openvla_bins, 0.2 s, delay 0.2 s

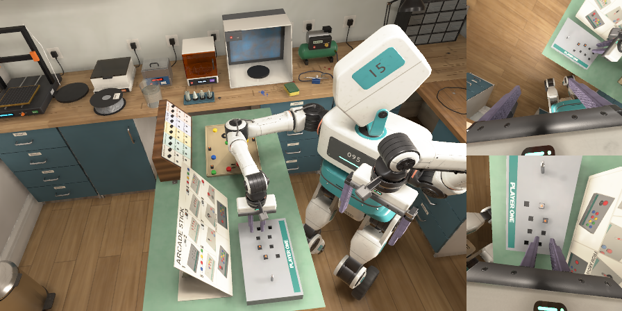R 87 267 1172, 6 70 71, -100 10 -1, 28. L 345 172 815, 7 69 72, -70 -48 53, 128. Base. Camera 1951, -7 -69 -72

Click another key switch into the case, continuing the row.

123 102 154 128 130 130 55 128 128 128 128 128 128 255 128 128 128
